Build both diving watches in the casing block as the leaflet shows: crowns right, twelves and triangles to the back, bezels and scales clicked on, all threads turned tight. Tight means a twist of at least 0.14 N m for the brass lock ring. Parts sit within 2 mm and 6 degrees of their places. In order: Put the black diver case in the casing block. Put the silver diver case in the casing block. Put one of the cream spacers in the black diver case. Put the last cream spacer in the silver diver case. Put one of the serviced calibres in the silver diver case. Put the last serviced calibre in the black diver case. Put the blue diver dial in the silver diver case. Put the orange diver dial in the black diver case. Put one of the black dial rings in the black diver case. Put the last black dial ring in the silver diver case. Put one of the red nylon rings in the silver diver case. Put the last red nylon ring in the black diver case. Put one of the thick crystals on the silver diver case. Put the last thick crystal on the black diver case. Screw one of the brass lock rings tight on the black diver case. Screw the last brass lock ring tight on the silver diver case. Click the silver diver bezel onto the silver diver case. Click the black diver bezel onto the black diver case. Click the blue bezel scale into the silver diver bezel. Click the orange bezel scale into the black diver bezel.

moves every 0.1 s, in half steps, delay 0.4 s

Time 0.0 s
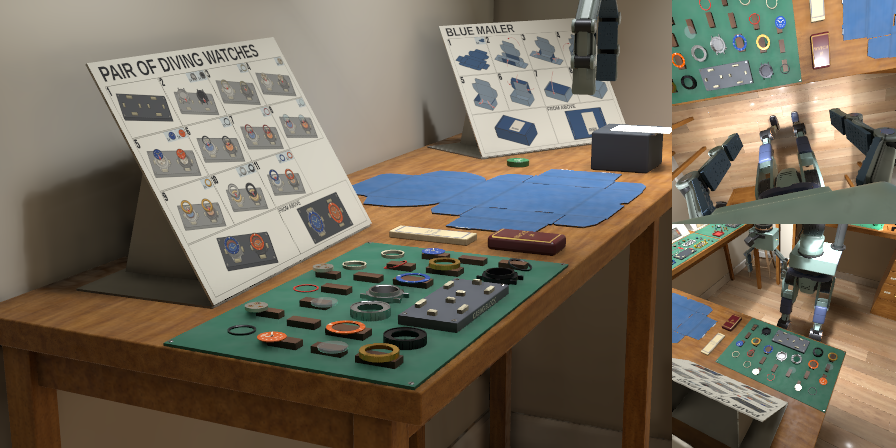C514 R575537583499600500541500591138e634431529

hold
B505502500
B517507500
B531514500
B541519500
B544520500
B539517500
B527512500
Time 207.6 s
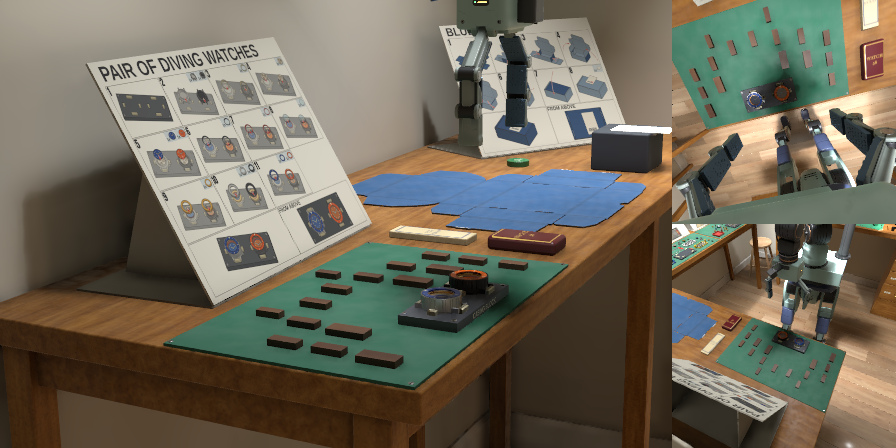C514 R542548563499600500549501587138e603432520

hold
hold
hold
hold
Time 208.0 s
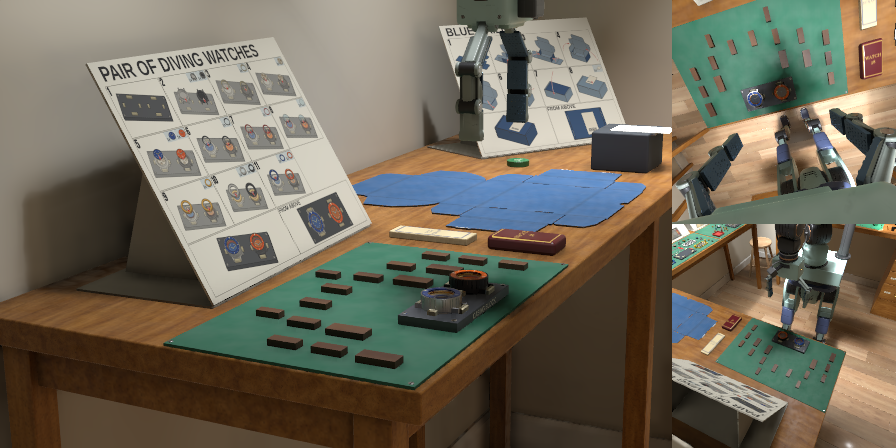C514 R542547563500600500549500587138e603432520

hold
hold
hold
hold
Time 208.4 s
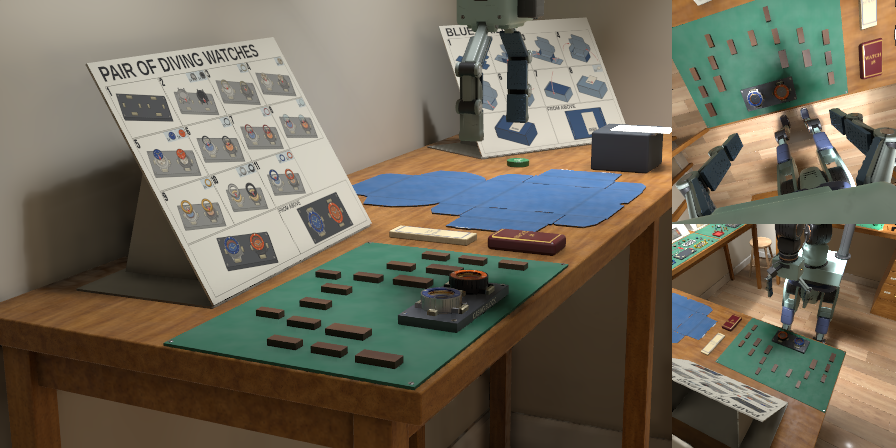C514 R542547563500600500549500587138e603432520

hold
hold
hold
hold
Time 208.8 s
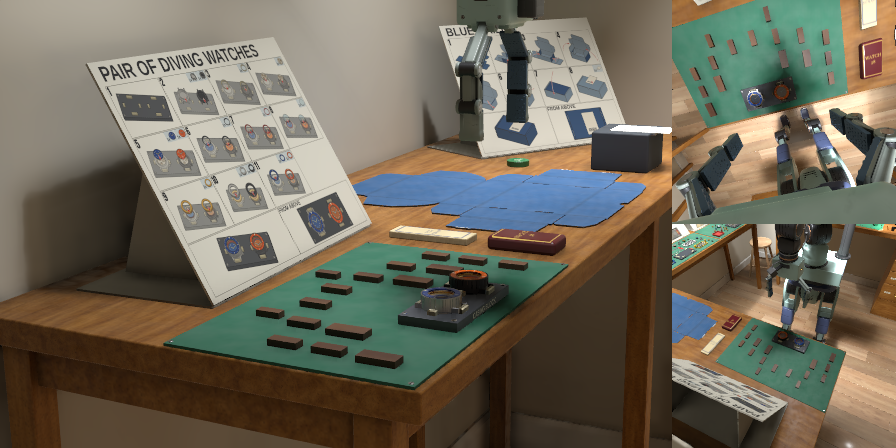C514 R542547563500600500549500587138e603432520

done
